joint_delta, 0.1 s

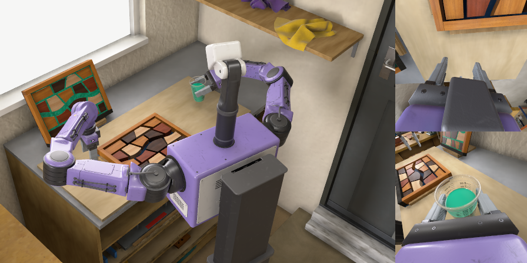R joints 100 47 44 54 35 -79 94, 644 -305 114, 27 86 -42, 95 -30 0, 67. L joints 105 58 69 102 -54 -97 -19, 510 279 100, 0 0 -100, -100 0 0, 63. Torso joints 755. Base. Camera -855 772 1457, 61 -45 -65, -56 -83 5

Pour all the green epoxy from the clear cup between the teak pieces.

R508503498505498499505499 L500501500501500500500500 B500500500
